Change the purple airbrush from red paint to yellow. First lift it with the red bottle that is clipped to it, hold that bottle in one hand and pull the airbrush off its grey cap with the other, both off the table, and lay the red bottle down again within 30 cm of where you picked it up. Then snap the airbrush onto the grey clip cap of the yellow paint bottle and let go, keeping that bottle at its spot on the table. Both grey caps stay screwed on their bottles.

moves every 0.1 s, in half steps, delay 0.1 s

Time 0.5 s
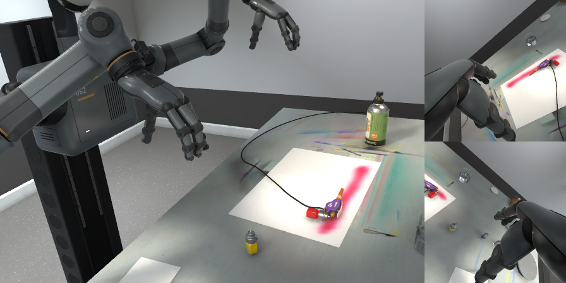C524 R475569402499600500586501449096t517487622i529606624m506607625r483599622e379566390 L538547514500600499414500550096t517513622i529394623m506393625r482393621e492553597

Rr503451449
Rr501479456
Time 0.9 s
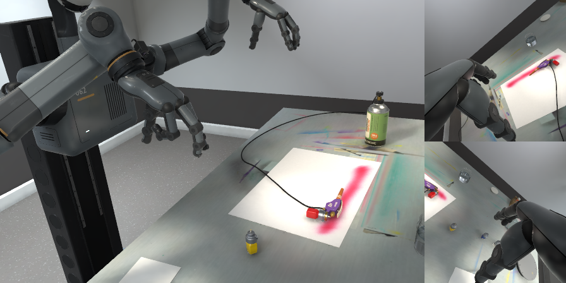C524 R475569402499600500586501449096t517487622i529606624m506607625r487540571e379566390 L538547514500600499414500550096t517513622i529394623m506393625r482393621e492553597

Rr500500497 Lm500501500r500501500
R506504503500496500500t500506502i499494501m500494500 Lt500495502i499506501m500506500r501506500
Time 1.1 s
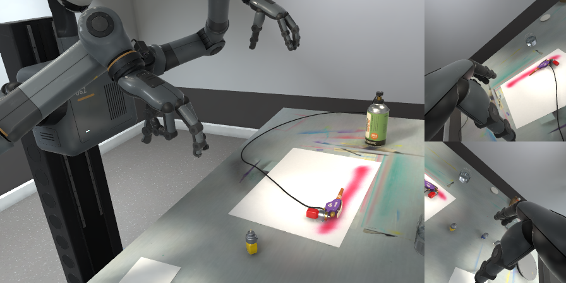C524 R475569402499600500586501449096t517487622i529606624m506607625r487540567e379566390 L538547514500600499414500550096t517513622i529394623m506393625r482393621e492553597

R513510509498492500500t500511502i499489501m500488500 Lt500489502i499511501m500512500r501511500
R526518515496484499500t500512501i499489500m500488500 L501502496500498502500i499511500m500512500r501512500
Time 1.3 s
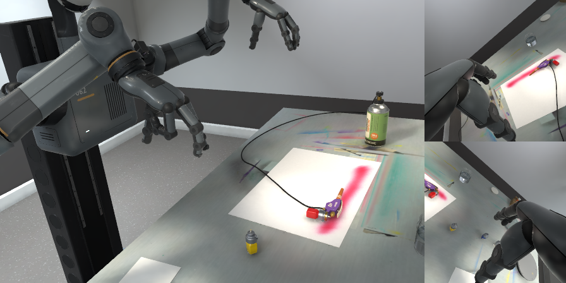C524 R475569403499600500587501451096t517490623i529601625m506603625r487540567e380566390 L538547514500600499414500551096t517510623i529399625m506397625r482397621e492553597

R539528522494472499500t500512500i499488500m500488500 L501504494501498504500t500489500i499512500m500512500r501512500
R548536526494466499500t500510500i499488500m500488500 L501506494501498506500t500490500i499513500m500512500r501512500
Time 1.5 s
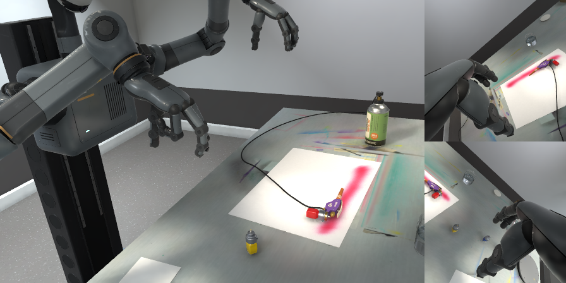C524 R479572405499600498591500458078t517499624i528593624m506595625r487540567e382568390 L538548514499600499413500550080t517502624i528407624m506406625r483406621e493553596

R551540528492466498500t500511500i499487500m500488500 L501506494t500490500i499513500m500512500r501512500
R551540530492464498500t500513500i499488500m500488500 L501506494499498504500t500489500i499512500m500512500r501512500
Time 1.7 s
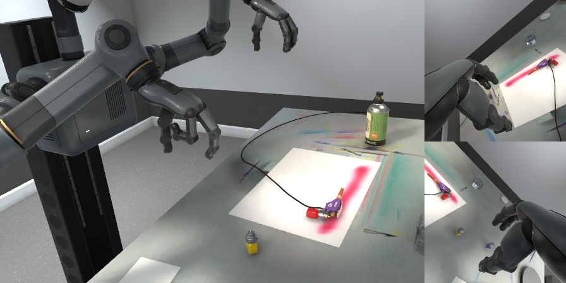C524 R484576407500600496596499470064t517506624i527585625m506587625r487540567e386571391 L538548513497600499413497549064t517495624i527415625m506414625r484414621e494553595

R551538530492464498500t500511500i499489500m500488500 L499504494499498506500t500490500i499512500m500512500r501512500
R551540530492464498500t500510500i500495500m500495500 L500504492501498506500t500491500i500505500m500507500r501507500
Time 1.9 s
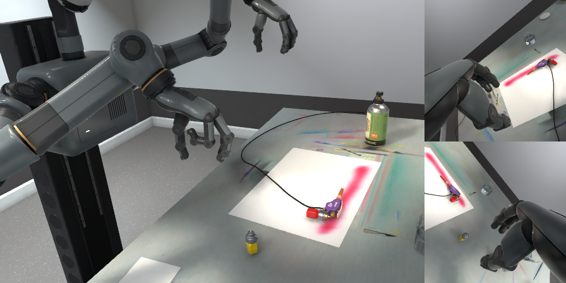C524 R490581411501600493599498484048t517514624i526577625m506579625r487540567e390573392 L538549512495600499413496549050t517489624i526423625m506421625r485421621e494553594

R551540530494464499500t500502500i500496500m500495500 L502506492501498504500t500491500i500505500m500505500r500505500
R553540531494464497500t500503500 L501506494501498504500t500498500m500502500r500503500
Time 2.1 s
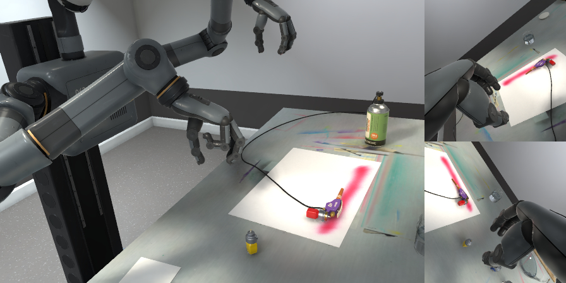C524 R496585414502599490600498498039t517519624i526574625m506575625r487540567e394575393 L538550512493600499412494548040t517483624i526427625m506426625r485426621e495554593

R553540531493464496500m500498500 L501504494499498504500t501487497i499510498m500506498
R551540530492464498500t501511498i500494499m500495498r500500498 L501504494499498504500t500496500i500501500m500502500
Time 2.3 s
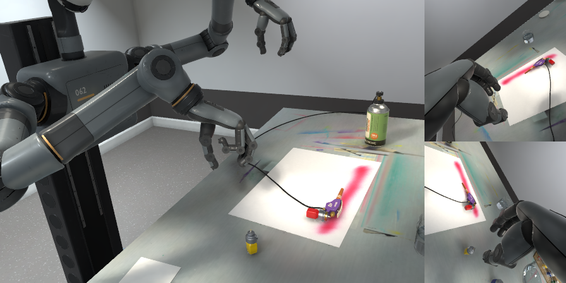C524 R502589417504599488599497512036t517519624i526572625m506573625r487540567e398577394 L538550511491600500412492547035t517481624i526430625m506428625r485428621e496554592

R551540530492464498500t500502500i500499500m500499500r500501500 L501506494501498504500t500491499i500503500m500502500
R551538530493464496500i500501500r500500501 L500506492501498506500t499503501i500496501m500499501
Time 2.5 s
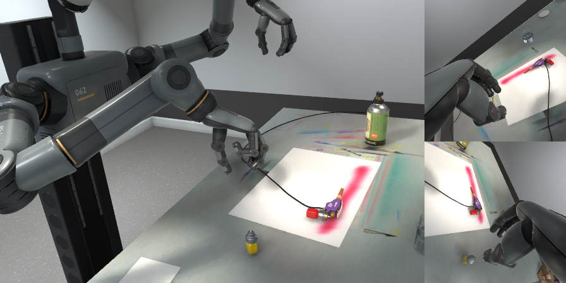C524 R508594421506599486597498526028t518525623i526569624m506570624r487540566e403578397 L538551510489599499412491547027t518475623i525433624m506430624r485429621e496554591

R551540528494464499500r500500501 L500506492499498506500
R551540528494464499500 L501506494499498504500
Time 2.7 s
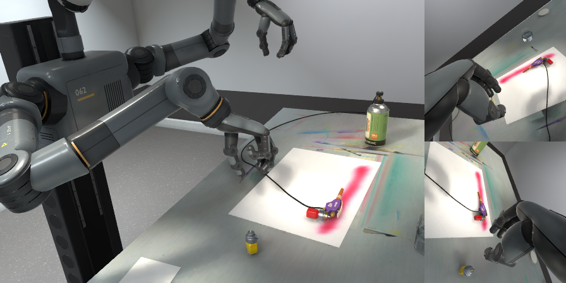C524 R514598424509598484592498539032t517523624i526571624m506571625r487540567e408579399 L538551509487599499412489546027t517474623i525432625m506430624r485429621e497554590

R551538530493464496500 L501506494501498504500
R551538530493464496500 L501504494501498504500
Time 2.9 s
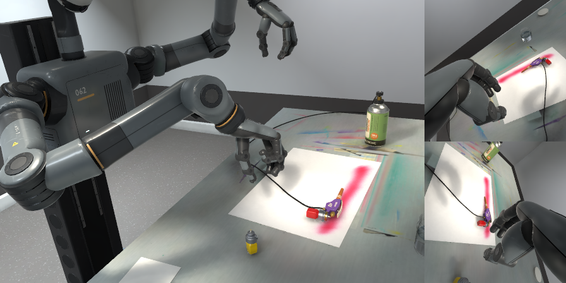C524 R520603427511598483585499552033t517522624i526571624m506571625r487540567e413580402 L538552509485599499412487545030t517477624i526430625m506430625r485429621e497554589

R551540528492464498500 L501504494499498504500
R551540528492464498500 L501506494499498506500
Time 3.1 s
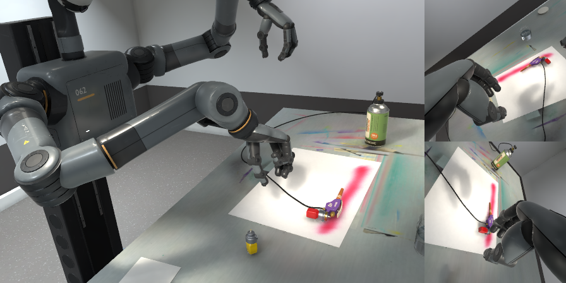C524 R526608430514597482577500564033t517522624i526571624m506571625r487540567e418580406 L538553508484599499412486545031t517477624i526430625m506430625r485429621e498555588

R551538530492464498500 L499506494501498506500e501492496
R550538528492464498500 L499504494501498504500e498486502
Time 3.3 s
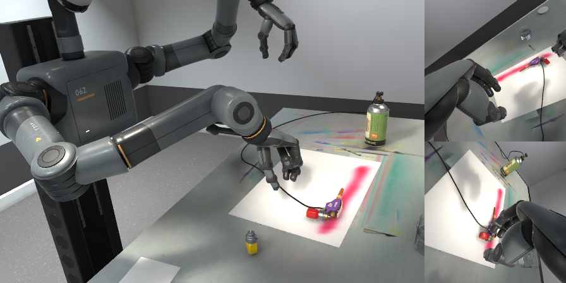C524 R531612434517597482568502574033t517522624i526571624m506571625r487540567e424580410 L538553507481598499412483544031t517477624i526430625m506430625r485429621e498554588

R548536528493466496500 L501504494499498504500e498488502
R539528522494474497500 L501504494e500494498
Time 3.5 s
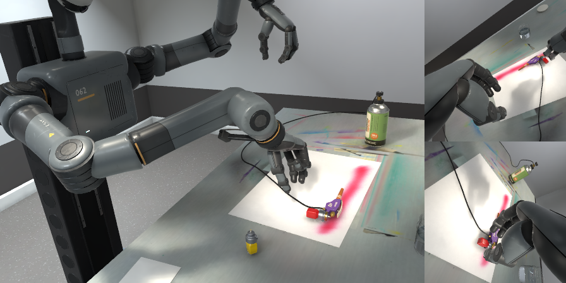C524 R537616437520596482557504582033t517522624i526571624m506571625r487540567e430579416 L538554506480598499412482543031t517477624i526430625m506430625r485429621e498553588

R528520516496482499500 L501502496500500502500e500498500
R515510507498490500500
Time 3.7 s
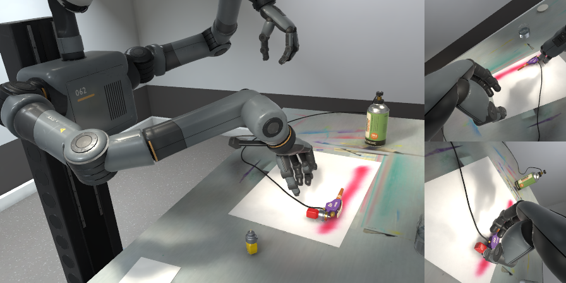C524 R541619439522596482549505587033t517522624i526571624m506571625r487540567e434578421 L539554506479598499412481543031t517477624i526430625m506430625r485429621e498552588

L498500500
hold
